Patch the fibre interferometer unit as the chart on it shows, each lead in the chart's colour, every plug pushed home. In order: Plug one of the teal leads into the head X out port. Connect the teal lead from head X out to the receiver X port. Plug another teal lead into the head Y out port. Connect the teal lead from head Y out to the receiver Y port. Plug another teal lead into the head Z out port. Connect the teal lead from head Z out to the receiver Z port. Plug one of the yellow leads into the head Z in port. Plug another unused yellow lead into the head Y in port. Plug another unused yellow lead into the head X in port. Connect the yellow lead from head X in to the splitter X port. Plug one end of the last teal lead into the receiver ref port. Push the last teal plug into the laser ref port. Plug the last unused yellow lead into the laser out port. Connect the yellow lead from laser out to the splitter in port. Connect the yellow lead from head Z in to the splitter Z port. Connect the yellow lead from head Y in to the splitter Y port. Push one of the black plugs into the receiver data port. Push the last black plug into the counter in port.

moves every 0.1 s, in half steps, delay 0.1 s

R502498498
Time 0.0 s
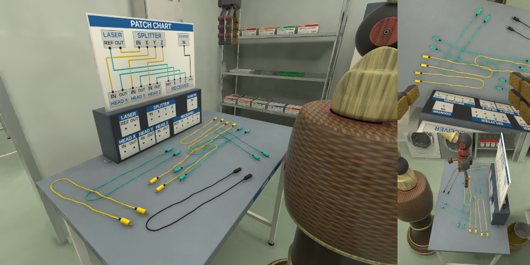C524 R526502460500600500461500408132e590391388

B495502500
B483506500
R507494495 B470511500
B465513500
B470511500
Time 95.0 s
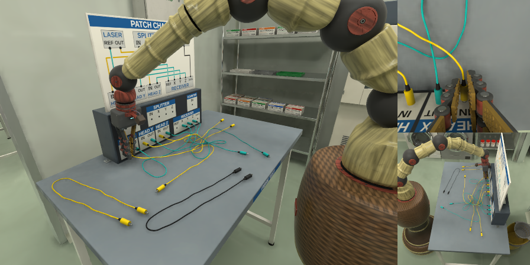C524 R428593416488599510439501420011e528476385

R488488513
R488488513
R495490507
R504492501
hold
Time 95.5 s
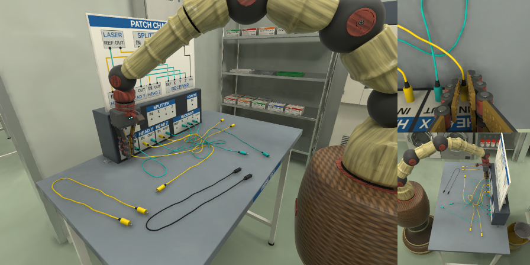C524 R427593416487599510439500420011e527476385

R504492501
hold
hold
R504496501500500500500
hold
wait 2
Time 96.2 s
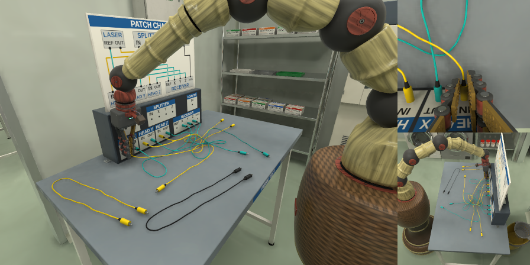C524 R427593416487599510440500420011e528476385

R504496499500500500514
hold
hold
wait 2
R502496502
hold
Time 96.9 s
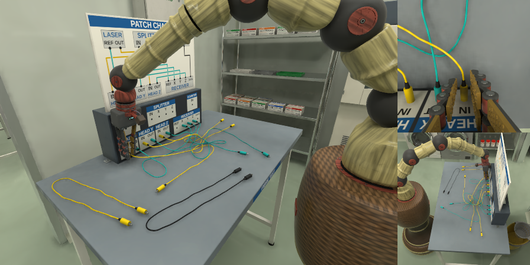C524 R427593416487599510440500420025e528476385

hold
R506488499
R509470496500500502500
R518456488500496502500
R531458473500484500500
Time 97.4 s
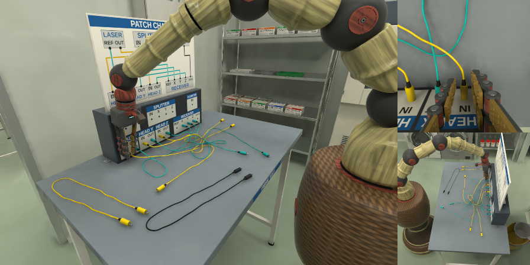C524 R428591416486599510440500420025e529474385

R541468459500466498500
R547478448497446495500
R549484441496430493500
R551490437498420492500
R552494435498416492500
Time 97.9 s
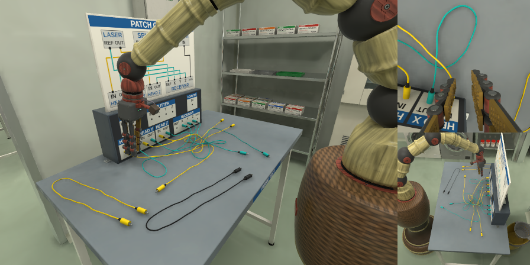C524 R438584404486599504473501404025e537463380

R552496433498416492500
R552500433500416492500
R549502431502416491500
R549504431502420491500
R548506435503426493500
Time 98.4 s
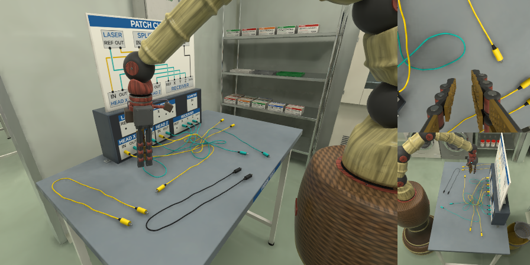C524 R451584386492600497548501412025e543457374

R546510442503440495500
R537512452502462498500
R526510468500480498500
R515504485
hold
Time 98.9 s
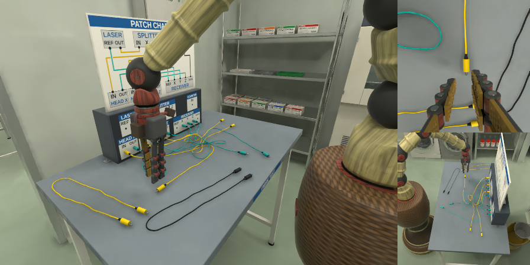C524 R460587372497600498582501443025e546455367

hold
R514520520498502500500
R526542538498506500500
R530552539498506500500
R519544525498504502500
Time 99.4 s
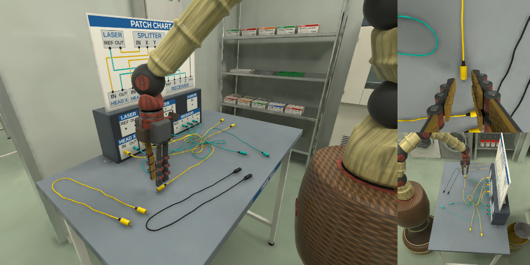C524 R464594376498600497581500441025e545457370

R511534512
R505522503
R502508500
hold
hold
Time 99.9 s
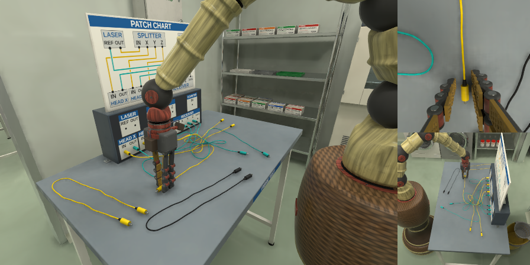C524 R465600378497600496580500440025e544459371

R504500501498500500475
hold
hold
hold
hold
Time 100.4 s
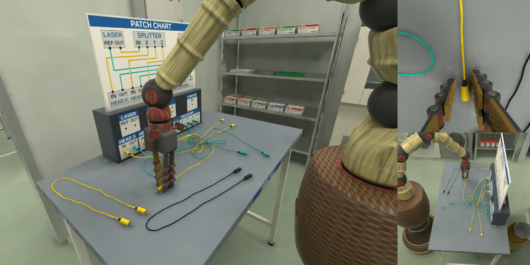C524 R465600378497600495580500440025e544459371

hold
hold
hold
hold
hold
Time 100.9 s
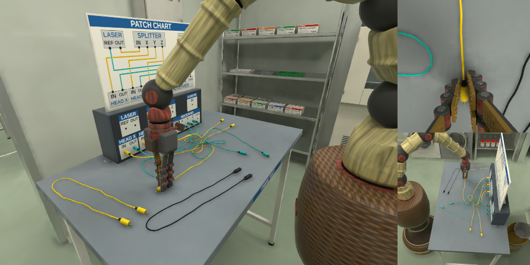C524 R465601378497600495580499440012e543459371

R501486506
R502462512502502500500
R504436528502516500500
R506420552502538500500
R507418576500556498500
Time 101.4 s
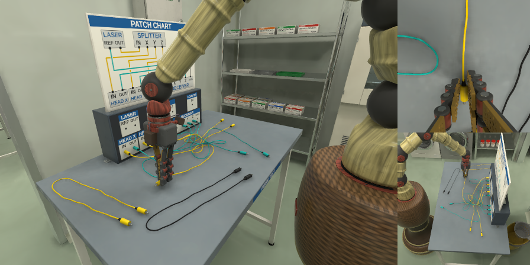C524 R465594381497600497577500437011e547456372

R507422596502568498500
R505432609502576498500
R505440615501582496500
R504450622501584496500
R501460626501584496500
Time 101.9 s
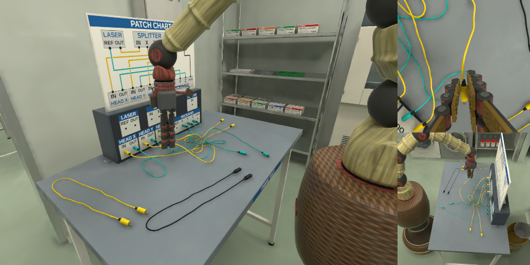C524 R467576406497600498525499403011e554450381

R497470627502582498500
R492480626502580498500
R485488617502572498500
R478496602502558498500
R472500577502538500500
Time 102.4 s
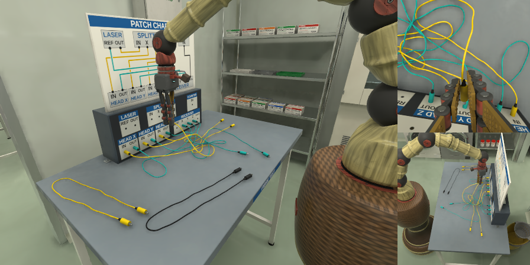C524 R465569439499600499454499411011e551455395

R473502548502518500500
R482500524
R493498507
hold
hold
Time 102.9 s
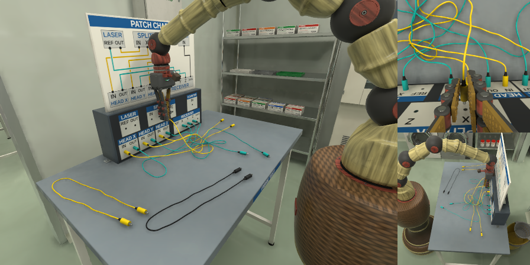C524 R460570451501600500439500421011e545462402

hold
hold
hold
R500498500
hold
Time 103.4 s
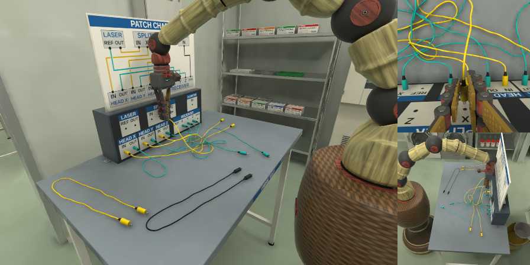C524 R460570451500600500439500421011e545462402

hold
R502496498
hold
R502496500500500502500
R500496502505500505500
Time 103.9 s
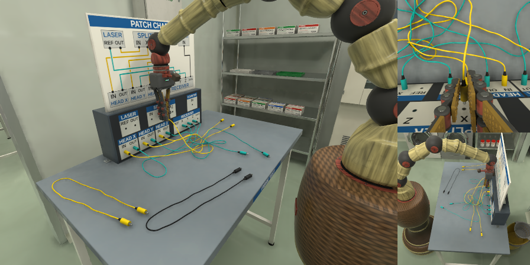C524 R459570451500600500439500421011e545462402

R498494502508500509500
R495494505505500507500
R491494508503500504500
R490496510
R488494511500500502500
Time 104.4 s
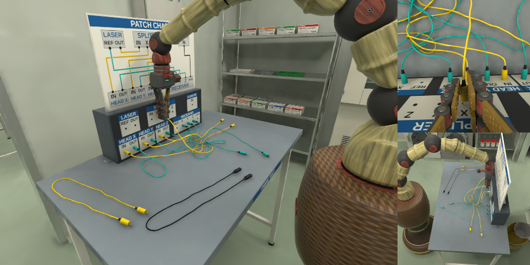C524 R458569452496600504439501421011e546461401

R488492511
R486492511503500504500
R488492511
R489494508
R498494502
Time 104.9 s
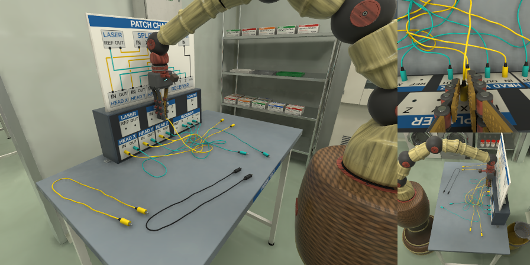C524 R456569454497600504439501421011e544463402

R502496500
R504496499500500502500
hold
hold
R502496500500500500514
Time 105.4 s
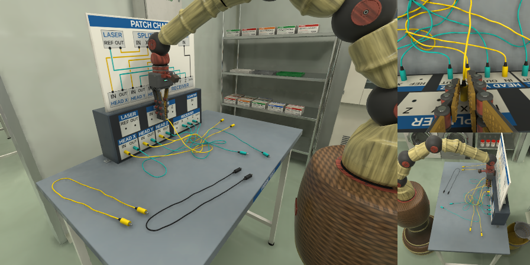C524 R456570454495600504439500421011e545462402

hold
hold
hold
hold
hold
hold
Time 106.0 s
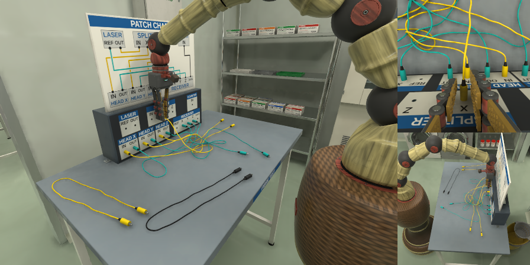C524 R456569454495600504439500421025e545462402

hold
R505486497
R511466492500500502500
R526458485500494502500
R549466478500486502500
R570486472500466500500
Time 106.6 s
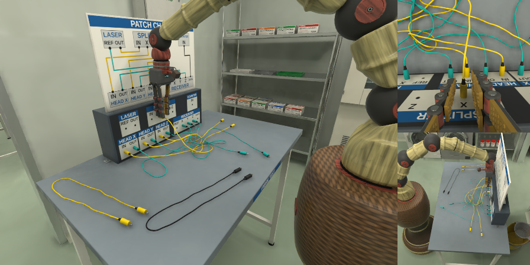C524 R459564451494600504441500419025e551456399

R589498466500442500500
R601506464500426500500
R607512464498420500500
R609516466498416500500
R608518468500416500500
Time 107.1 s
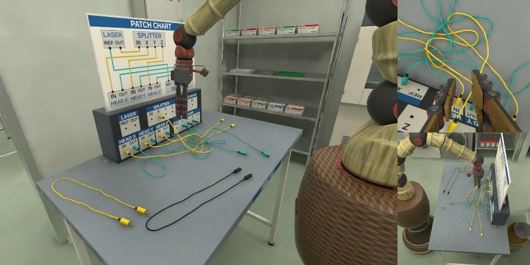C524 R484565442492600500496500400025e569444392

R606518469500416500500
R604520469500416500500
R602522471498416500500
R603524473498414498500
R601524476500414498500
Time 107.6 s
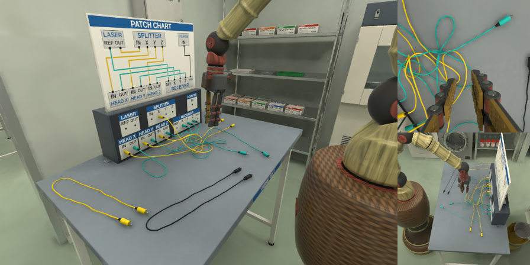C524 R509571435492600495561501421025e581439387

R601524474500416500500
R599524474498416500500
R599526476498416498500
R599526476500416498500
R599528476500414498500
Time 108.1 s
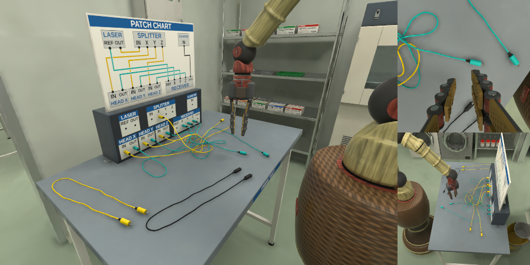C524 R535578428497599490599501486025e592437384

R597526477500418498500
R594526479500426498500
R574516483500446498500
R543506489500474498500
R518500496
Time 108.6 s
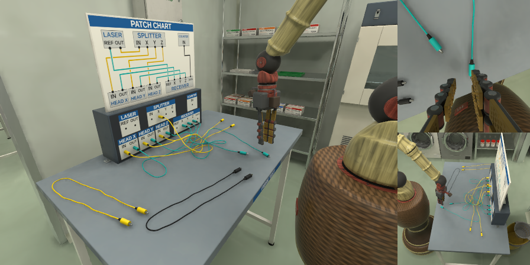C524 R559586422504599490586501551025e600436379

R510502498
R512504498
R515502495
R515500493502500500500
R511500496
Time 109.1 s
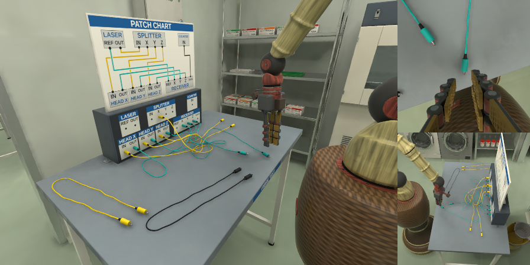C524 R563587421505599490585501553025e601436379

R508504498
hold
R504500499500500498500
hold
hold
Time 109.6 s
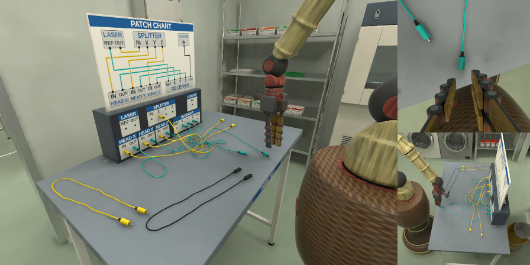C524 R564588421506599491584500553025e601436379

hold
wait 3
R498502502500502500500
R487522519498510500500
R476542535498518498500
R477548537498518498500
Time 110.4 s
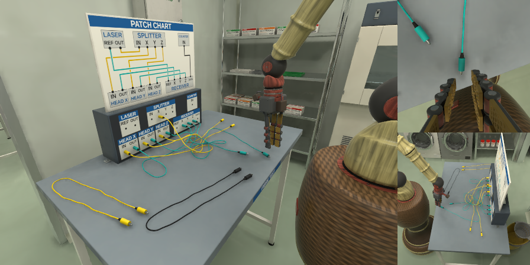C524 R563591423506599490587500549025e596439385

R483544526498514500500
R494532511
R500520502
R502506498
hold
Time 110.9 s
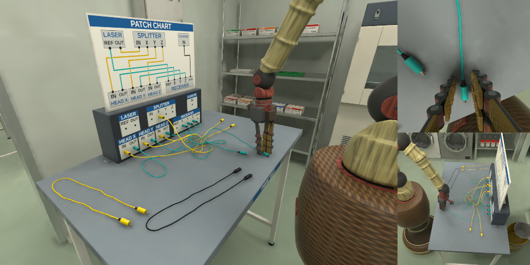C524 R559600428506599487591500542025e590444393

hold
R502504498500500500475
hold
hold
hold
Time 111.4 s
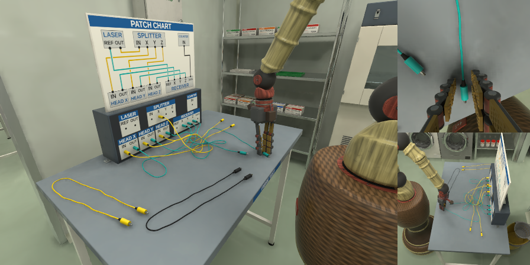C524 R559600428506599489591499542025e590443393

hold
hold
hold
hold
R500496498
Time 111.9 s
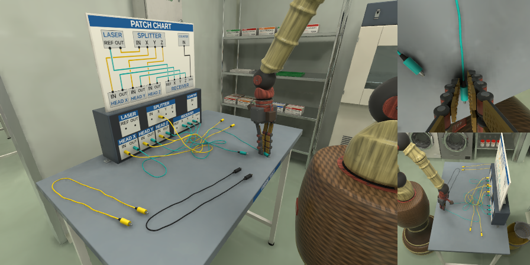C524 R559600428506599489591499542012e590444393

R494476501498502500500
R485452507498508500500
R467434517500532500500
R452432524500558500500
R435436533500576500500
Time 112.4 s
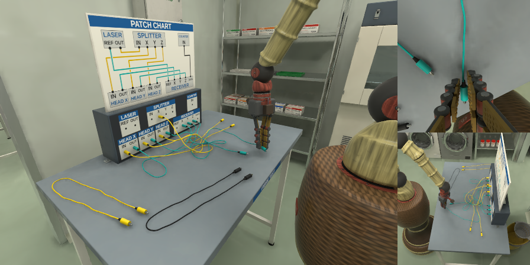C524 R556593430505599488595500532012e592441390

R426446537500582500500
R422458538500584500500
R420466538498586502500
R420474538500586502500
R420482538500586502500
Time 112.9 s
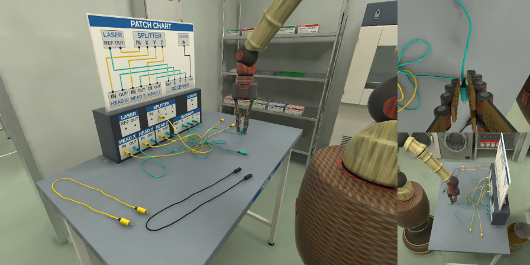C524 R536580440495599487592499460012e589439391

R418490539500586502500
R418496539500586502500
R416504539502586502500
R414510541502586502500
R412518542502586502500
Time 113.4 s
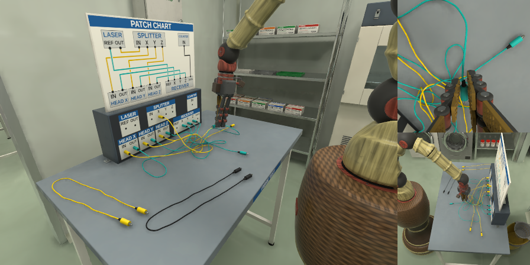C524 R514578451488599495536499407012e580443397

R409524545502584502500
R407532545502584502500
R407538547502582502500
R415538545503570504500
R427534541503552504500
